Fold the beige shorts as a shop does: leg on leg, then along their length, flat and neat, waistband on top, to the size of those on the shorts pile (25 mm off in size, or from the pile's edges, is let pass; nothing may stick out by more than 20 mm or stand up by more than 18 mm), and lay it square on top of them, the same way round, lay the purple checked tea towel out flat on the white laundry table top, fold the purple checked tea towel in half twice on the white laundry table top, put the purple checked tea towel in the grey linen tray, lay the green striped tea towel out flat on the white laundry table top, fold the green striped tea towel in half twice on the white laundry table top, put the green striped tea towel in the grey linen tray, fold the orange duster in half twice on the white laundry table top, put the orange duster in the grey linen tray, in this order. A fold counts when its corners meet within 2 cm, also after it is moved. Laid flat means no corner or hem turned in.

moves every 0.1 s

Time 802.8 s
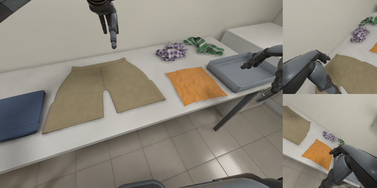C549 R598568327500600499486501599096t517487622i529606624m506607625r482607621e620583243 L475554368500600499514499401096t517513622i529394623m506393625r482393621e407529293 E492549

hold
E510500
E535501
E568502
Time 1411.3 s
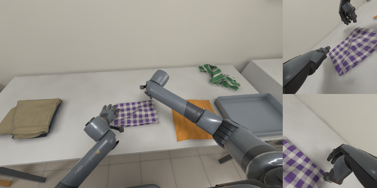C549 R513651382502599490482510598037t516520624i526573624m506574625r485574621e576603293 L460655333499600508507508401028t558397574i533357596m506347601r478355597e416620229 E493549

R472500496501501500500 L505507485503501500500t499500500
R467500495t500501500i500499500 L506509483504502500500
R466499494502501501500m500499500 L506510483504502500500
R467500494502502501500t500502500i500500501r500499500e482500505 L506510484504502500500
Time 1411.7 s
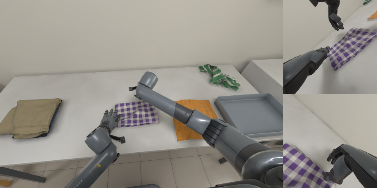C549 R499650379501600492484508598036t517520624i526573624m506573625r485573621e568604295 L463658326499599514505514401028t558397574i533357596m506347601r478355597e416619220 E493549

R468501495t501506499i500498500m500498500 L506510485503502500500
R468500495501501500500t500501500i500499500m500499500 L505510487503502500500
R468501494501501500500 L505511488503502500500
R468503495501501500500 L505512489503501500500
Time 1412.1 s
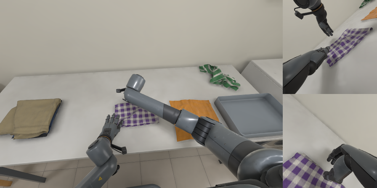C549 R485651377501600493486507599033t517522624i526572625m506572625r485572621e559603297 L465663320500598519502519402028t558397574i533357596m506347601r478355597e416618213 E493549

R468506495501501500500 L506511490503501500500
R468508495501502501500 L506511490503501500500
R469511494 L505512490503501500500
R471511494501501500500 L505512492503501500500
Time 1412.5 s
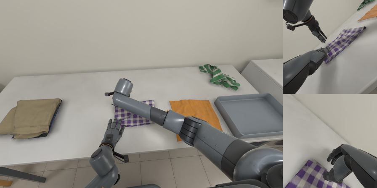C549 R472654375500600494488506599033t517522624i526572625m506572625r485572621e547603297 L467667317500597523501523403028t558397574i533357596m506347601r478355597e418617208 E493549

R474510495 L504511493502501500500
R479509496 L503508495502501500500
R485507498 L502507496
R492505499 L502504498501501500500
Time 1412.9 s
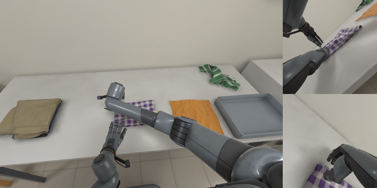C549 R462659374501600495488505599033t517522624i526572625m506572625r485572621e538601297 L469672314500597526500526403028t558397574i533357596m506347601r478355597e419617205 E493549

R497502499
hold
hold
R500499500500501500500
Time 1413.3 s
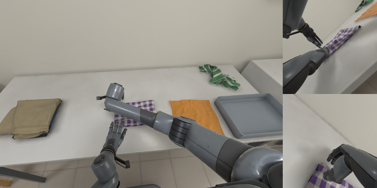C549 R462659373501600495488505599033t517522624i526572625m506572625r485572621e537601297 L469672314500597526499526403028t558397574i533357596m506347601r478355597e419617205 E493549

hold
hold
L500501500
L500503499
L500505499
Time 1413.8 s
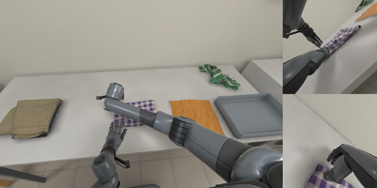C549 R462659373501600495489505599033t517522624i526572625m506572625r485572621e537601297 L469672314500597526499526403028t558397574i533357596m506347601r478355597e419617205 E493549

R500500500 L500506499
L500506498
L500505498
L500505498
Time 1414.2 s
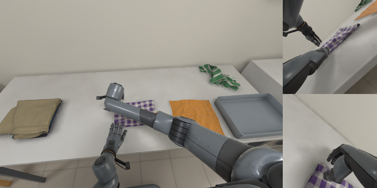C549 R462659373501600495489505599033t517522624i526572625m506572625r485572621e537601297 L469675314500597526499526403028t558397574i533357596m506347601r478355597e420617204 E493549

L500505499
L500505500e498500502
L500505500
L500504500
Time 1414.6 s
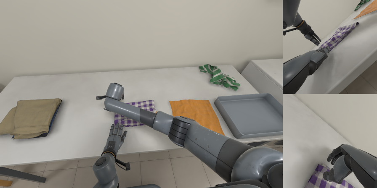C549 R462659373501600495489505599033t517522624i526572625m506572625r485572621e537601297 L469677313500597526499526403028t558397574i533357596m506347601r478355597e420617205 E493549

L500504500
L500504500
L500504500
L500504500
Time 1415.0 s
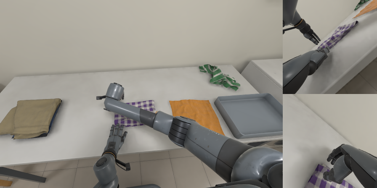C549 R462659373501600495489505599033t517522624i526572625m506572625r485572621e537601297 L469679313500597526499526403028t558397574i533357596m506347601r478355597e420617205 E493549

L500504500
L500504500
L500503500
Lm500501500
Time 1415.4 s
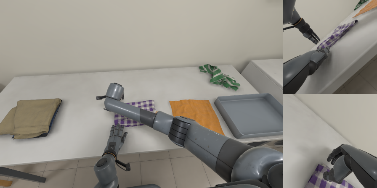C549 R462659373501600495489505599033t517522624i526572625m506572625r485572621e537601297 L469680314500597526499526403029t558397574i533357596m506346600r478355597e421618205 E493549

hold
Lm500502501
Lm500502502
Lm500502503
hold
Lm500503504
hold
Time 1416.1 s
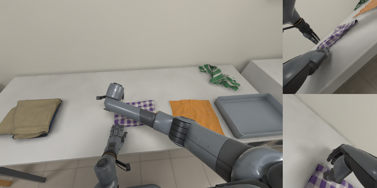C549 R462659373501600495489505599033t517522624i526572625m506572625r485572621e537601297 L469680314500596526499526404029t558397574i533357596m506346600r478355597e421618205 E493549

L500502500
hold
L500502500m500503504
hold
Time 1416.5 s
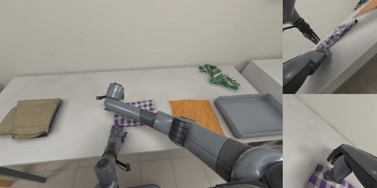C549 R462659374501600495489505599033t517522624i526572625m506572625r485572621e537601297 L469681314500596527499527404029t558397574i533357596m506346600r478355597e421618205 E493549

Lm500504504
Lm500504505
Lm500505505
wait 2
R499502500500499500500
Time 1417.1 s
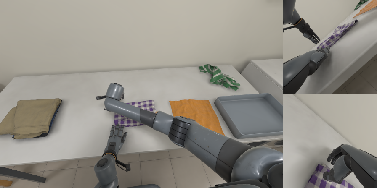C549 R462659374501600495489505599033t517522624i526572625m506572625r485572621e537601297 L469681314500596527499527404028t558397574i533357596m506347601r478355597e421618205 E493549

R498504500
R497505499501499500500 L500502499m500505505
R497507499501498500500
R497508499501498501500
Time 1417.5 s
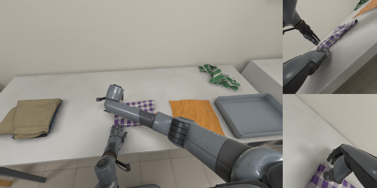C549 R461661373501600496487504599033t517522624i526572625m506572625r485572621e536601296 L469681314500596527499527404028t558397574i533357596m506347600r478355597e421618205 E493549

R498508500501498500500 Lm500505506
R499508500
R499508499
R499508499
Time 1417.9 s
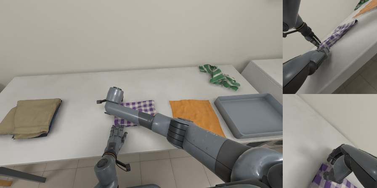C549 R460665373501600497485503599033t517522624i526572625m506572625r485572621e535602296 L469681314500596527499527404028t558397574i533357596m506347601r478355597e421618205 E493549

R499507499
R499505500 Lm500506506
R500504500
hold
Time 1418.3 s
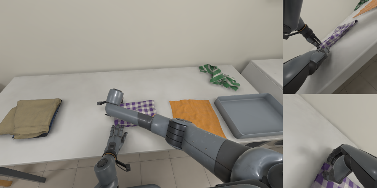C549 R460667373501600497485503599033t517522624i526572625m506572625r485572621e534602295 L469681314500596527499527404028t558397574i533357596m506347601r478355597e421618205 E493549

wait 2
R500500501t500501500r500496500 Lm500506507
Rt500505499i500497500m500498500r501494500
R500500502t500502500i500498500r500498500
Rt500502500i500499500m500499500r500497500
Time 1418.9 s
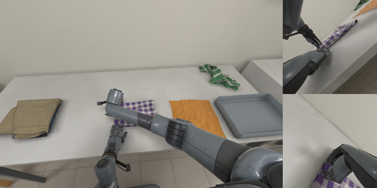C549 R460667373501600497485503599029t517525623i526570625m506570625r486568621e533602295 L469681314500596527499527404028t558397574i533357596m506347601r478355597e421618205 E493549

R500500502t501505499i500497499m500498499r500497500
Rt500504500i500495500m500495500r500495500
R500500501t500504500i500496500
R500500501i500497501r500496500
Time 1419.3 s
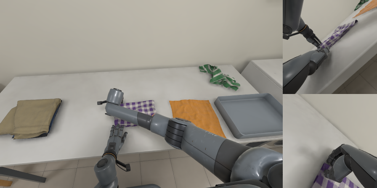C549 R460667374501600497485503599021t517528623i525566624m506566624r486564621e533601295 L469681314500596527499527404028t558397574i533357596m506347602r478355597e421618205 E493549

R500500502t500503500i500496500m500495500
Rt500503500i500495500m500495500r500496500
R499501501t500504500i499494500m500495500
R499501501t500504500i500495500m500495500r500496500
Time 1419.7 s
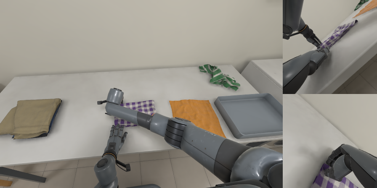C549 R460667374501600497485503599013t517532623i525561625m506561625r486560621e533601296 L469681314500596527499527404028t558397574i533357596m506347602r478355597e421618205 E493549

R500500502t500504500i500496500
Rt500504500i500495500m500495500r500495500 Lm500506506
R500500501t500504500i500495500m500495500r501494500
R500500501t500504500i499494500m500495500r501494500
